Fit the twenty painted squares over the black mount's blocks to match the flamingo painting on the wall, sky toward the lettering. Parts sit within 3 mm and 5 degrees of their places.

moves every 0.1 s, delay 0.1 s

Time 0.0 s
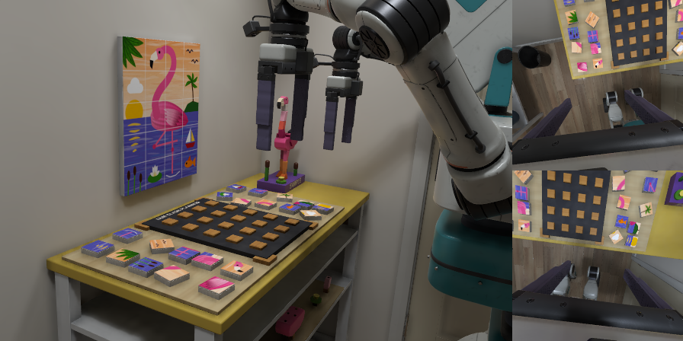C514 R554550539500600500549500587128e620494574 L512536456500600500549500587128e539484388

hold
R500497500 L500497500
R500491500e500491500 L500491500e500491500
R500483500e500482500 L500483500e500482500
R500477500e500478500 L500477500e500478500
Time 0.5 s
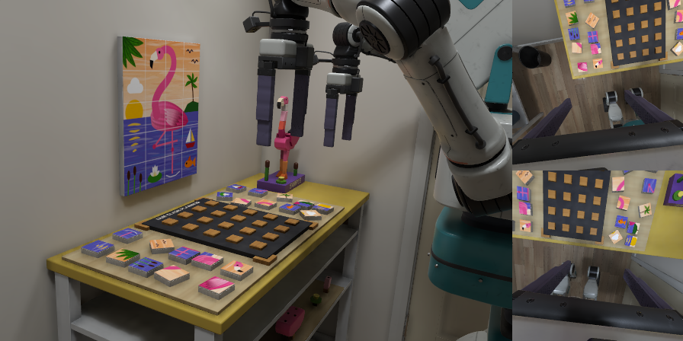C514 R554545539500600500549500587128e620490574 L511531456500600500549500587128e539480388

R500475500e500478499 L500475500e500478501
R500476500e500478499 L500477500e500479501
R500479500e500479500 L500479500e500480500
R500482500e500481501 L500482500e500480500
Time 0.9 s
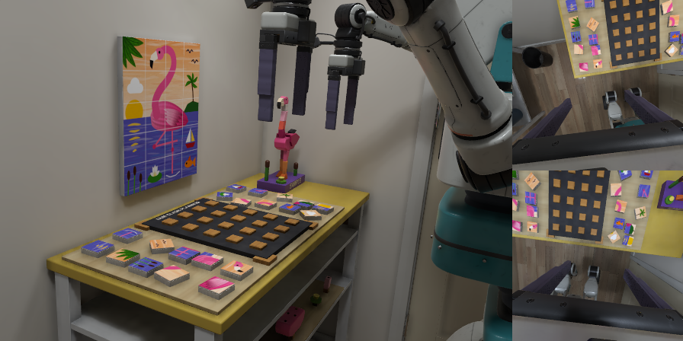C514 R554535539500600500549500587128e620481574 L511521456500600500549500587128e539470388

R500488500e500483502 L500487500e499482498
Le499491498
hold
hold
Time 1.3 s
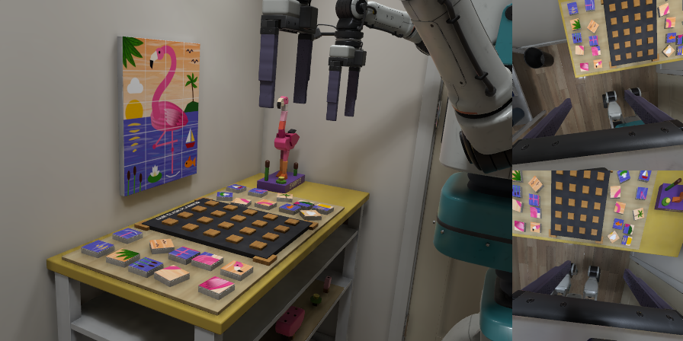C514 R554532539500600500549500587128e620476574 L512518456500600500549500587128e539466388

hold
hold
B500500501
B500500507
B500500512
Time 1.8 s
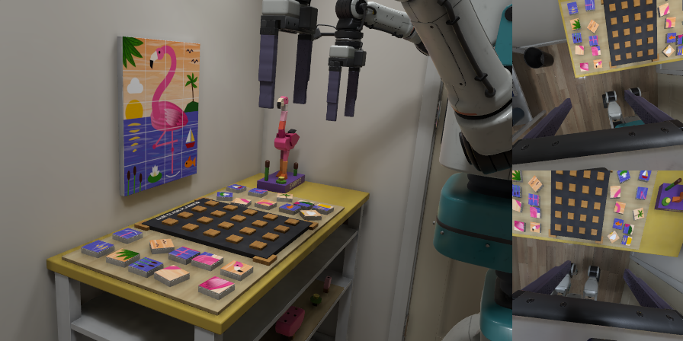C514 R554532539500600500549500587128e619476574 L512518456500600500549500587128e540466387

B500500510
B505500504
B516500500
B531500499
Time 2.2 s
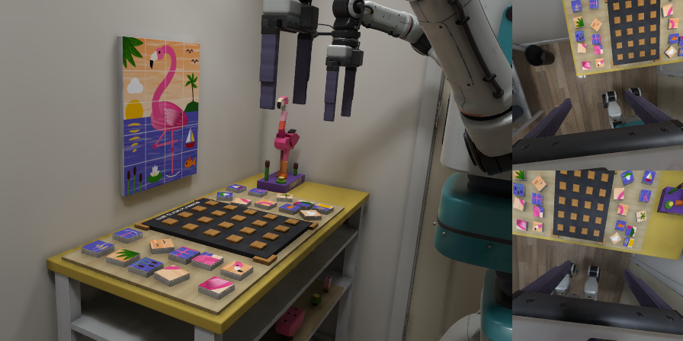C514 R551531538500600500547500588128e614476575 L511517454500600500547500588128e539466387

B545500500
B554500500
B556500500
B553500499
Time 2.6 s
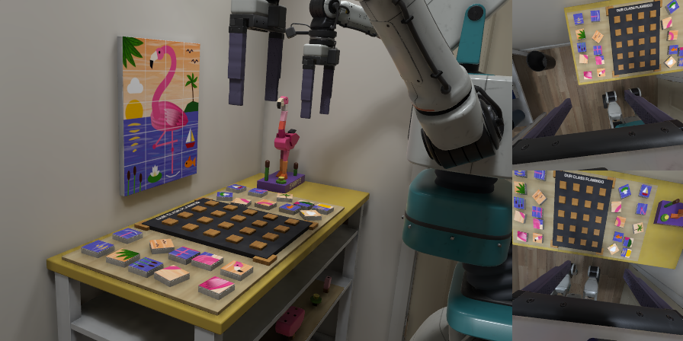C514 R533532547500600500547500588128e595476586 L492518464500600500547500588128e519466397

B545500499
B534500500
B519500500
hold
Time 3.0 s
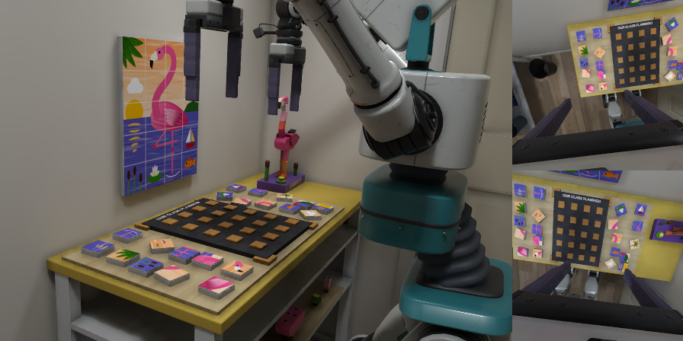C514 R516532556500600500547500588128e581476593 L476518473500600500547500588128e505466405

hold
hold
hold
hold
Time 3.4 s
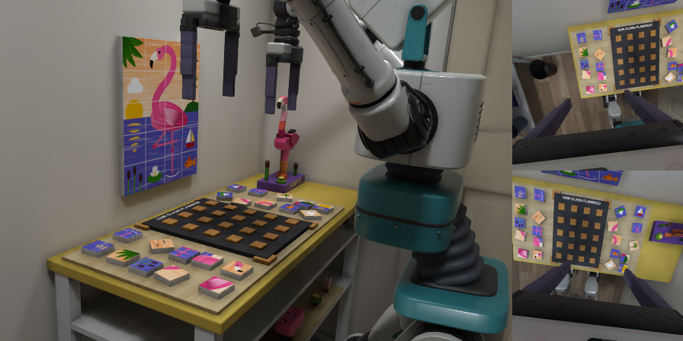C514 R517532556500600500547500588128e582476593 L476518472500600500547500588128e505466405

hold
hold
R502510507500505500460 L498512498500501500460e493508496
R503521515500510500460 L495525497500502500460e487517492
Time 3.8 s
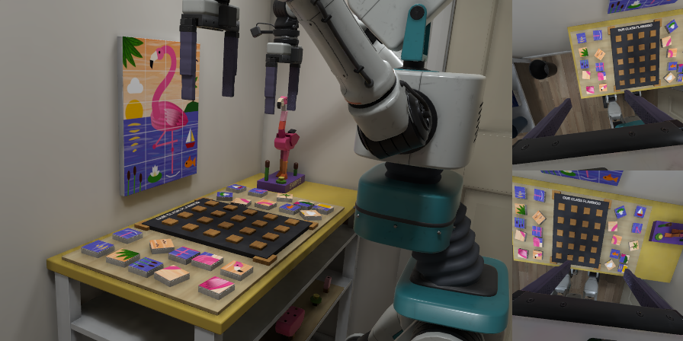C514 R517533557500600500550500587128e582477594 L476520472500600500548500588128e504467404

R504530522500514500460 L493536496500503500460
R506535527500518500460 L492542494500503500500
R507537528500519500460 L491545494500504500460e485525488
R507537528500519500500 L491545494500504500476e485526490
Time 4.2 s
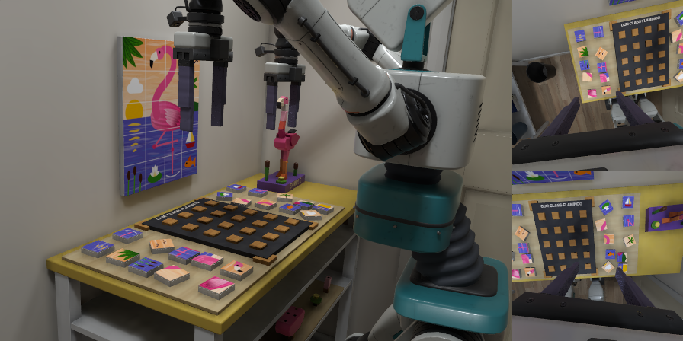C514 R520548569500600500570500571088e587484601 L472537470500600500552500585079e498477400

R506537528500519500500 L491545494500503500500e489522491
R506537529500519500500 L492545494500503500500e489523492
R507538529500519500500 L492545494500504500500e489526492
R507538528501518500500 L491545494501504501500
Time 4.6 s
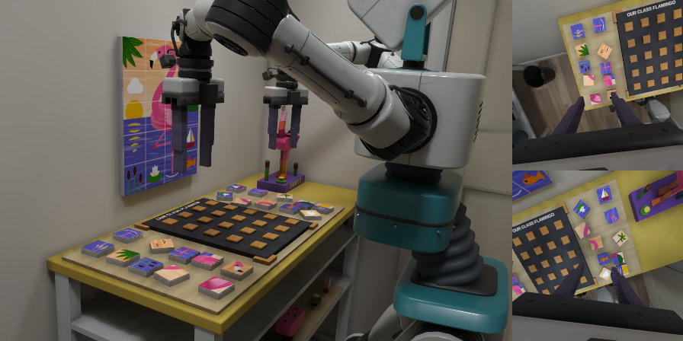C514 R522565581500600499588500548065e593491606 L469558467501600500557500582064e492488396

R507537528501518500500 L491545494501504501500
R506536528500519500500e509513507 L492545494500504500500e491524496
R506537529500519500500e508513506 L491545494500503500500e492524498
R506537529501519500500 L491545494500503500500
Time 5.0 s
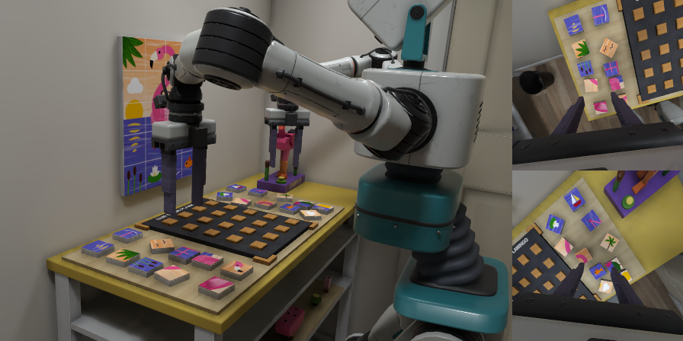C514 R525579592500600500597500524065e596496609 L465575465500600500561500579064e490495395

R507538528501519500500e507522507 L491545494500504501500
R507536527500518501500e507523507 L492544494500504501500e494524498
R505530523500515501500e506518505 L493536495
R503522517501511500500e501510502 L495527496501502500500
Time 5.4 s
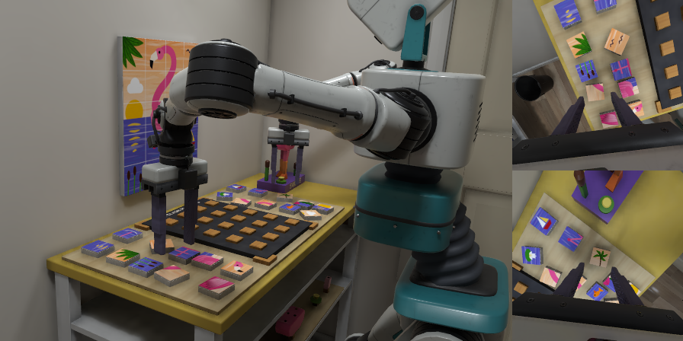C514 R528597605500600499600500494065e599507612 L461597462500600500565500576064e486507395

R502517509501506500500 L497520498
R501513503 L499514499
R501508500 L500507500
hold
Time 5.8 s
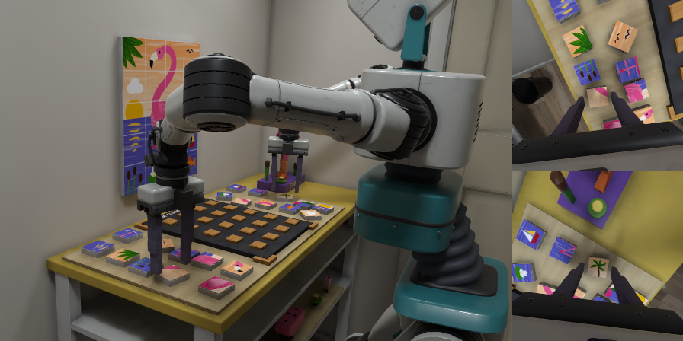C514 R528603608500600500599500488065e599509612 L460603461500600500566500575064e486510395

hold
hold
L501504500
L501509499499499501500
L501513499
